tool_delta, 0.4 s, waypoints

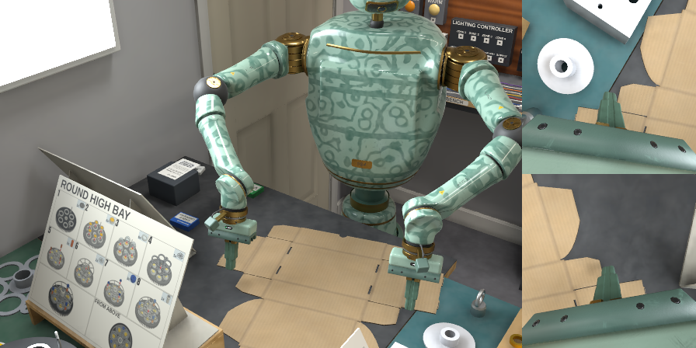R -112 947 1192, -10 97 -23, -93 -1 37, 0. L 301 948 1031, -9 97 -24, -93 0 36, 0. Base. Camera 1000, -2 50 87, 100 4 0

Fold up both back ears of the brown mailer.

R494493539500500500500 L495513540500500500500 B500500500
